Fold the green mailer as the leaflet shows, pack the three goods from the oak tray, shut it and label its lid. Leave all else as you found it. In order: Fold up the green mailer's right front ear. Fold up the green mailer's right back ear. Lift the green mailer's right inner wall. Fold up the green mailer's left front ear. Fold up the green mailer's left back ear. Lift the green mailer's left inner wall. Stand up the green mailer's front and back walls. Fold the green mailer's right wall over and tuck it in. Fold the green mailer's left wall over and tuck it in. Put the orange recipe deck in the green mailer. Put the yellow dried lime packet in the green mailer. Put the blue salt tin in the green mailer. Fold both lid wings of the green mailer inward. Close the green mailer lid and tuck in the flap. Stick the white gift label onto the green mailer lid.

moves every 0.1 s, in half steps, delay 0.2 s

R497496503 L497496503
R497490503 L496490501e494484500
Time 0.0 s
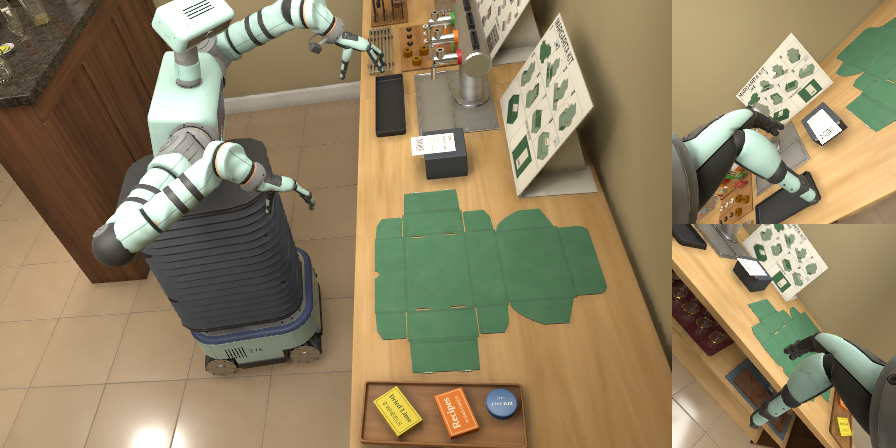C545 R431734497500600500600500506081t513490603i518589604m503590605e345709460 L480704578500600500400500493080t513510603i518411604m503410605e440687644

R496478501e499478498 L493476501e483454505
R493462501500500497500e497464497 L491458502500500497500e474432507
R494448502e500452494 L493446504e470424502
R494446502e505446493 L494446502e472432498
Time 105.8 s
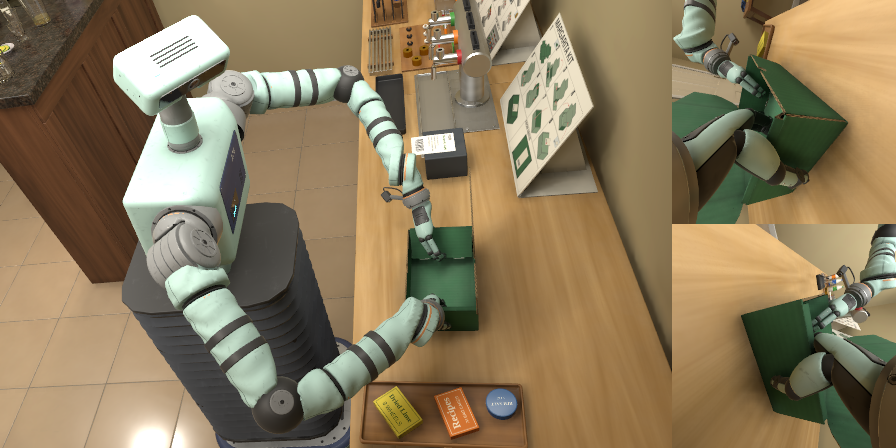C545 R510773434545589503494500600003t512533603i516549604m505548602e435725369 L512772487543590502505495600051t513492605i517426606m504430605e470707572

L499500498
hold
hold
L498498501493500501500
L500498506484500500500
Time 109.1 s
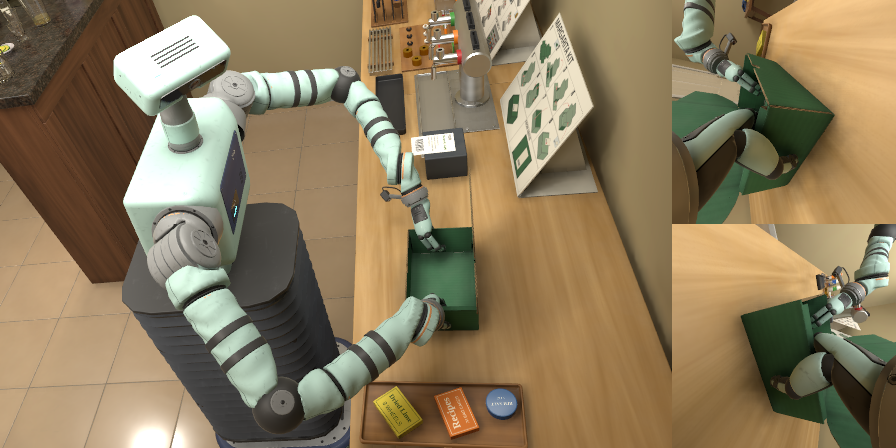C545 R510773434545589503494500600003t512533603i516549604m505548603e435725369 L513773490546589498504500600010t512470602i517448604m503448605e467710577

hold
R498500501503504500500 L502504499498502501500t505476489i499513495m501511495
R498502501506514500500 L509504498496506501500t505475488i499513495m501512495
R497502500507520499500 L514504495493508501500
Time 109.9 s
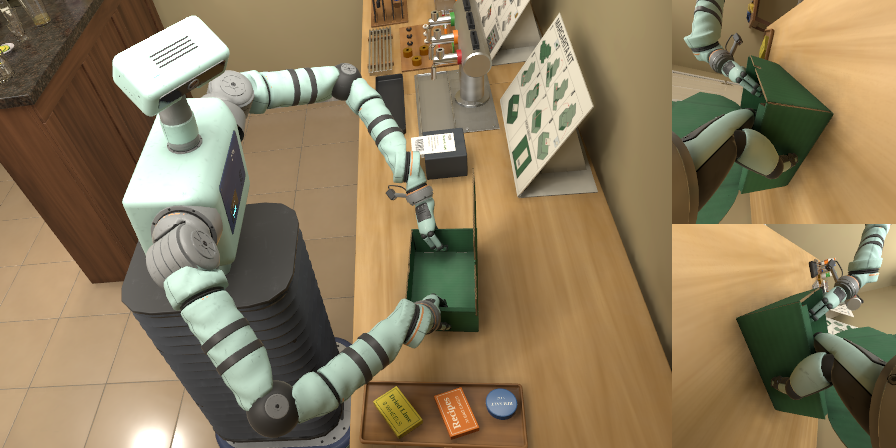C545 R510773434546589501509494599003t510532603i516548603m505548603e431727368 L515774490545589490511506599007t512469602i517450604m504449605e468707576

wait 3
R500506503 L500504497
R500508503 L500506497
Rt504523489
R500508503
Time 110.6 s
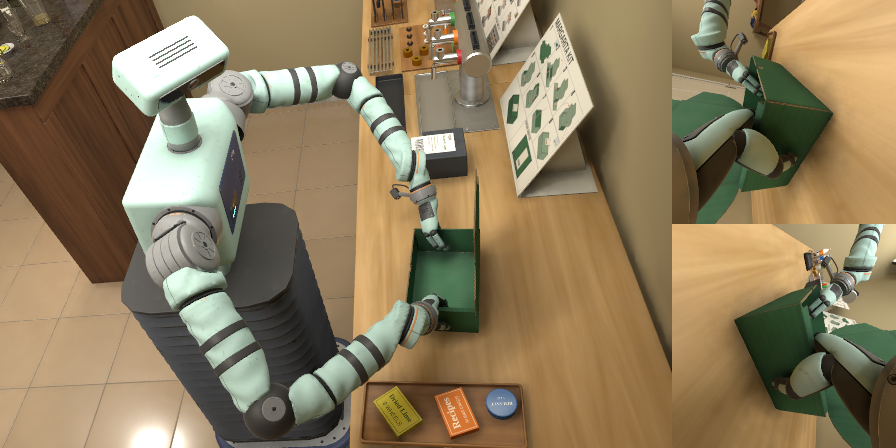C545 R510774434547589500512493599003t510532603i516548603m505548603e431727368 L516774490545589489511507599006t512468602i517450604m504449605e469707576

Lt506476488m500512494
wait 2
R498514504506500495500t504517493i501490496m499492496 L500512497493500495500t505482493i500509497m501510496
R495520504509500489500t503513495i501493497m499494497 L497518497488498492500t505486495i500506498m501508496
R495528504506500492500t504515494i500495498m500498500 L496522495492498494500t505489496i500502499m500507497
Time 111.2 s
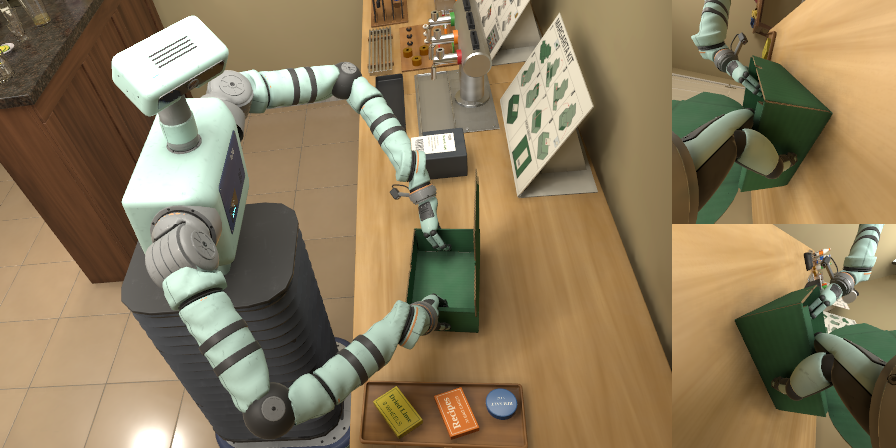C545 R510774434548588502512491599004t510531603i517547603m504548602e430728368 L516774490546588487511509599006t512469602i517451604m503450605e468708576

R495536504t505513495i500497499m500499501 L496530495t502491497i500503499m500505498
R494542502t505513496i500499500m500500501 L496538495t502492498i500501500m500504499
R496544501t505512496 L497542497t503492498m500502500
R497542500t505512497i500501500m500501500 L499538498t504492498i500498501
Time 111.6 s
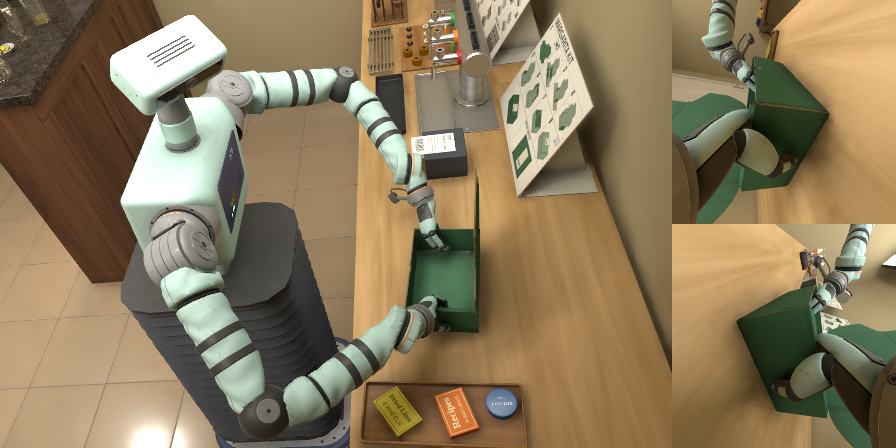C545 R510775435549587503513489598006t509528603i517546603m503547603e429730369 L516776489548587485510512599006t510472603i518453603m504453604e467710576

R506502498500500500500t505512497 L506500498500500500500
L507500499i500499500
Rt504512497i500497500m500498500 Lt503489497i500503499m500504499
hold
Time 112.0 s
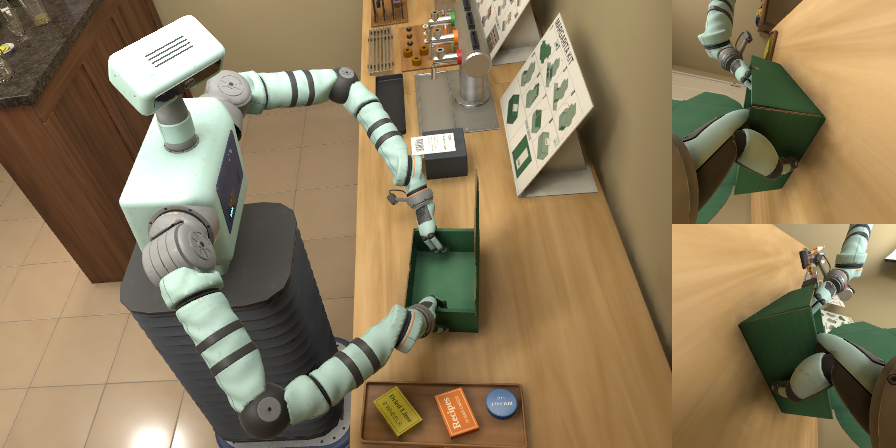C545 R510775434545589502515490598006t510529604i517548603m503548604e430729369 L516776489545589487509510599007t511472603i518452604m503453604e467710576

Ri500497499 L499502498
R498504504t501511496i500498499 L497502500t500490497i500501500
R498502510503494497500 L488500505499498498500i500499500
R496498517503488497500 L478498514499492498500
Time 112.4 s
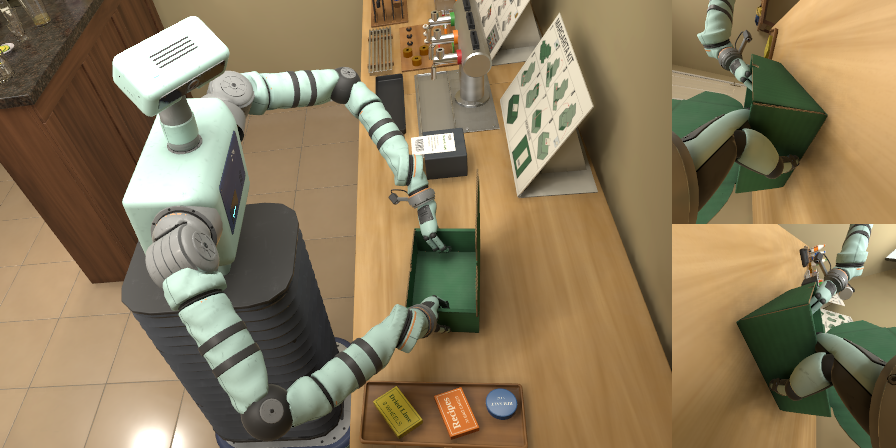C545 R510775434547588502515490598006t511529604i517547604m503548604e429729369 L516776489546588486509511599006t512472604i518454603m503453605e467710576

R491498526502484496500t501511497i500499500 L467498523496488498500t500491498
R491498532502484496500 L464498529496486498500
R491498529502486499500t500511497m500499500 L467498526497488497500
R494500521502488499500 L475498517497492497500
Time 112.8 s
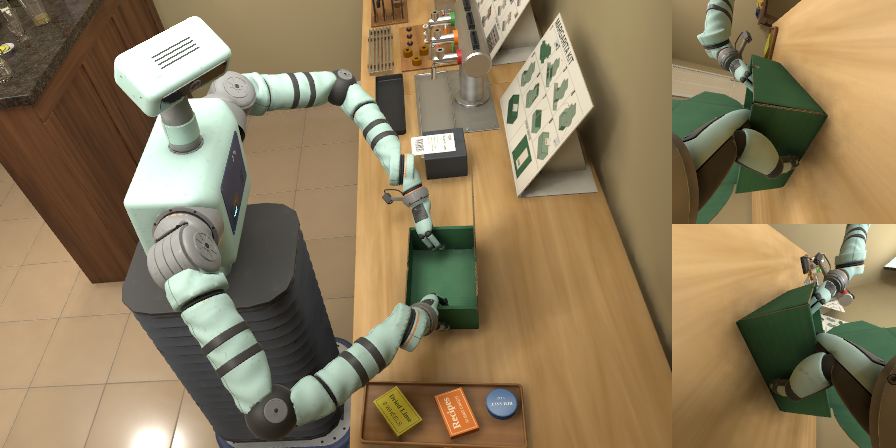C545 R510775438547588506507489599006t511528604i517547604m503547604e431729370 L511776493547588490502511599006t511472604i518453603m503453605e460717583

R496500511 L488500508499496498500
L496500501t499491497
Lt499493498i500499501m501503498
Lt499492497m501504498
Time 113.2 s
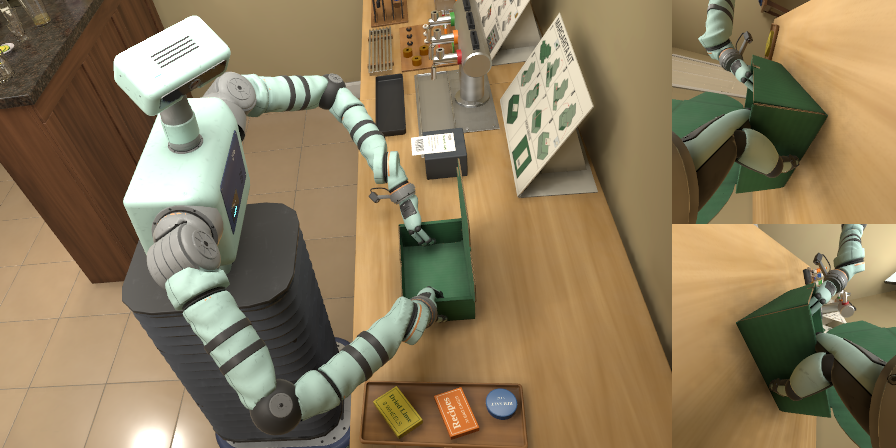C545 R509775441547588509501489599006t510529604i518547604m503548604e432729371 L507776496548587492496511599006t511472604i518453603m503453605e456720586

R497500503t500507498i500499500 L502498499499504498500t499494498i500501500m500503499
R495502497503502495500t500502500i500499500m500499500 L513498499497512497500t500498500m500501500
R495502494506504492500t500499500i500501500m500501500 L521496500496516495500t500501500i500500499m499499500
R495498494503502495500t500499500i500502500m500502500 L515494502499510496500t500501500i500498500m500498500
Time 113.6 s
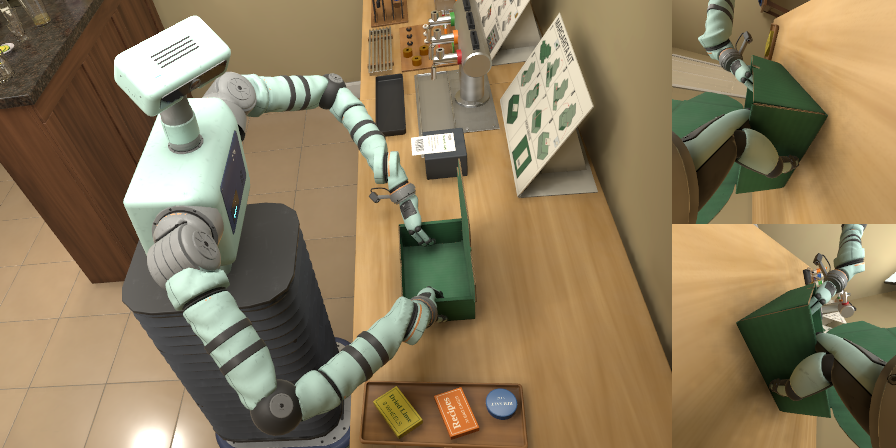C545 R509775441548587509502489599007t510528605i518547604m503547605e431730370 L509776496548587490500511599007t511473604i518453603m504453605e458717585

R497494497499500496500t500499499i500503500m500503500 L505490503t500502500i500497500m500498500
R499488498497498497500t500499499i500503500m500503500 L500484503503502497500t500503500i500498500m500499499
R497482500497498497500t500495499i500507500m500508500 L498482501t500506500i500493500m500493499
R497486500t501493500i500509501m500509500 L498486501502500499500t501506500i500490501m500489499
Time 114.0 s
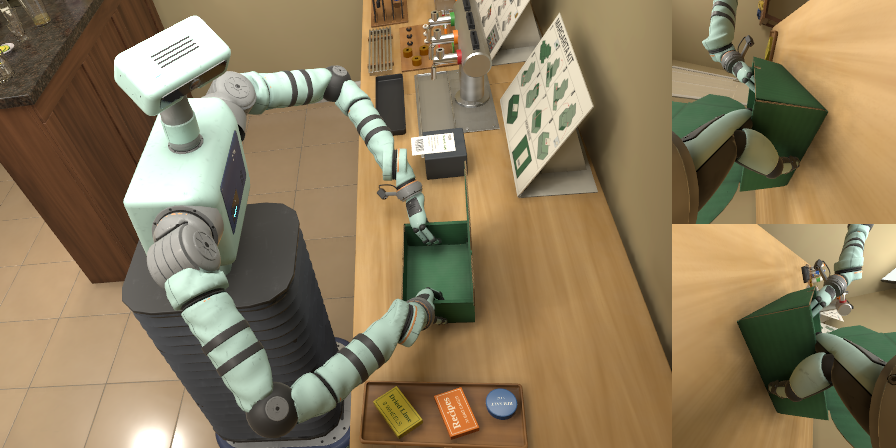C545 R509774440549587507503490599012t511525604i518550604m503550604e431729370 L511774496549586488505510599012t511475604i518450603m503449606e460713585

Lm500492500
R497496503t502497501i500504501m500504501 Li500496501
Lt501501500
Rt501500500i500501500 Li500500501
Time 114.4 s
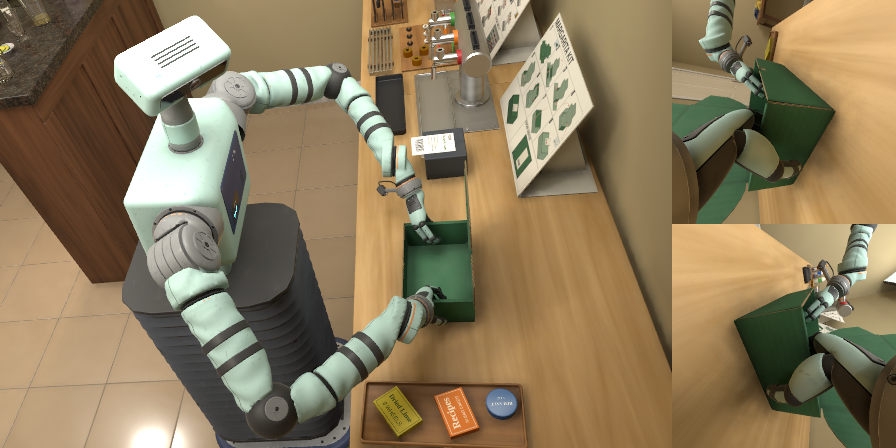C545 R508772440550586507503490599027t512519604i518558605m503559605e431728369 L511772496550586489505510599027t512480604i518440605m503440605e461712585

hold
hold
R498496501 L496498501
hold
hold
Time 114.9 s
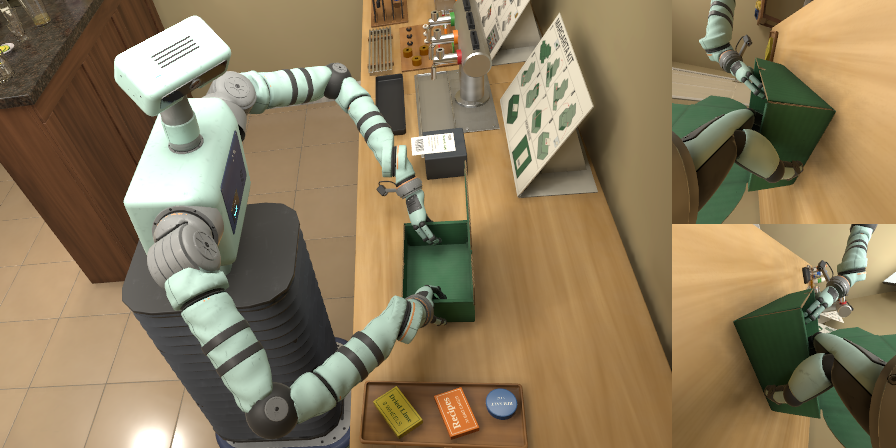C545 R508772440550586507503490599028t513519604i518559605m503560605e431728369 L511772496550586489505510599028t512480604i518440605m503440605e460712585

R498492501500500503500i500501500m500501500 L498492501501500502500
R496468501498502507500t500494500i500507500m500506500 L503468500504504507500
R496440501494506511500t500488500i500512500m500512500 L506440498508506512500
R496424498492506515500t500484500i500516500m500516500 L510424496510508515500
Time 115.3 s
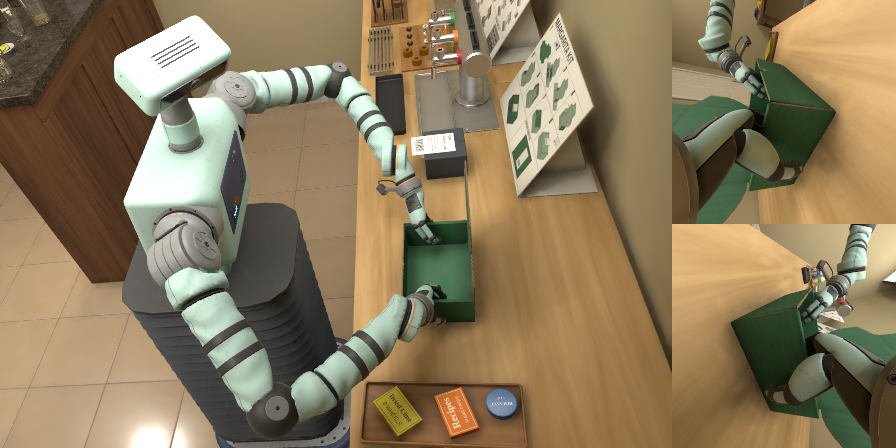C545 R508768440547588505505491600034t512516604i518563605m503563605e432727368 L512768496546588490507508599028t513480604i518440605m503440605e462708585

R493420495492510518500t500482500i500517500m500517500 L507420499509508516500
R483440472502526517500t500484500i500513501m500516500 L493436514498498515500e501446510
R474462446510544515500t500489499 L481458530483486515500
R469472434512552514500i500505499 L475468538478482514500
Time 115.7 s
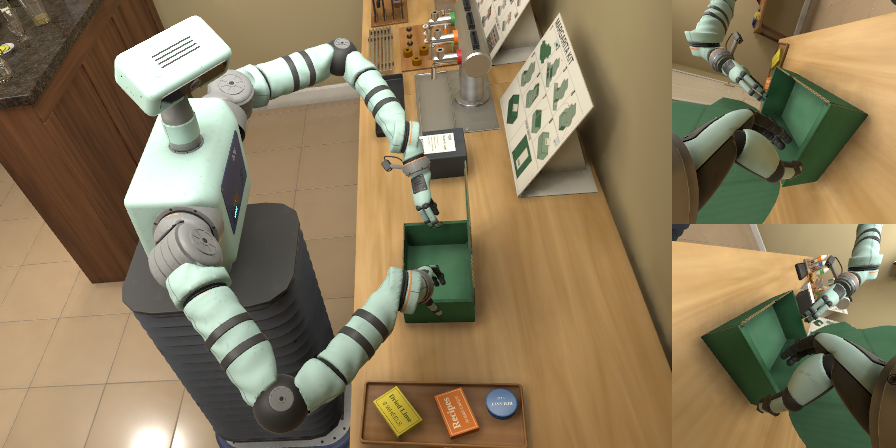C545 R506755437537593498516495599072t512497605i518582606m503582606e435715364 L512755497537593492508506599028t513480604i518440605m503440605e466692585

R469476431512554514500 L472470541478482514500
R479484425512556514500 L473472539479480516500
R490492421513556515500i500501500e452478476 L476474540479480516500
R504506414513554515500 L478472538479482513500
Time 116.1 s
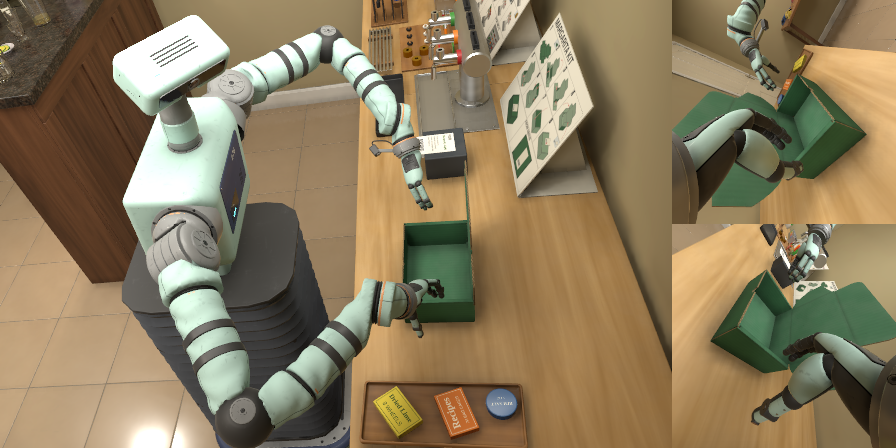C545 R500750421526596494555490583081t512492604i518587605m503587606e423707355 L506748505529594481492522597028t513480604i518440605m503440605e457689596

R516518406512554514500 L475472538479482513500
R525526401512554514500 L475472538478482514500
R529530400509554513500 L475472538478482514500
R529530408508550512500 L477474534482484513500
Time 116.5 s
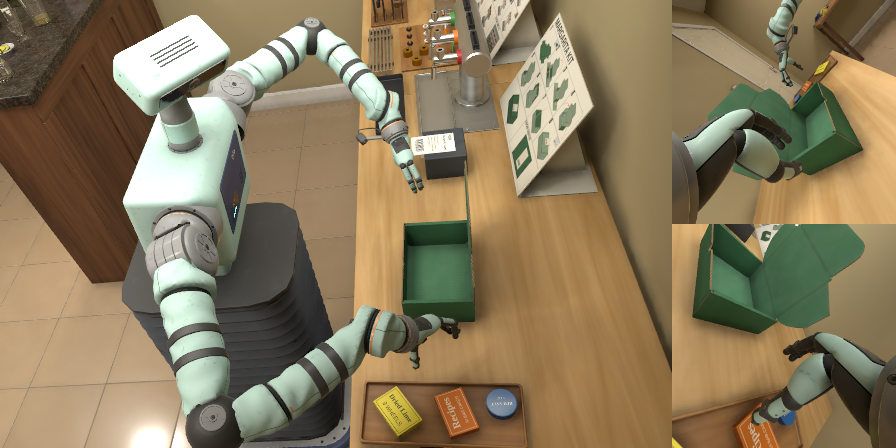C545 R503754401513599497585491552081t512492604i518587605m503587606e416704352 L501742514522592469475536590028t513480604i518440605m503440605e446688605

R523526424508540509500 L480478528485486510500
R513516457505522506500 L488488516490492506500
R502504487501508502500
L498498501500500500500
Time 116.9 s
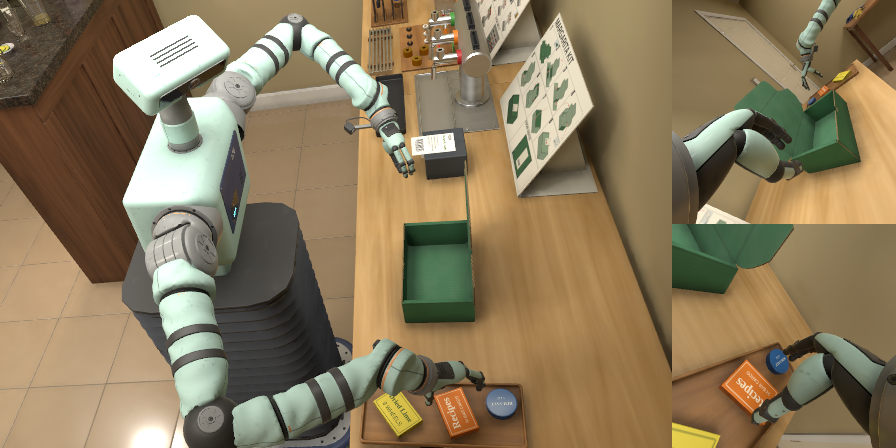C545 R508760385504600500597496525081t512492604i518587605m503587606e416705352 L497738519519590461463543582028t513480604i518440605m503440605e438687610

hold
hold
R498522501t500505501i500498501m500498500
R498548501t500508501i500496501m500496500
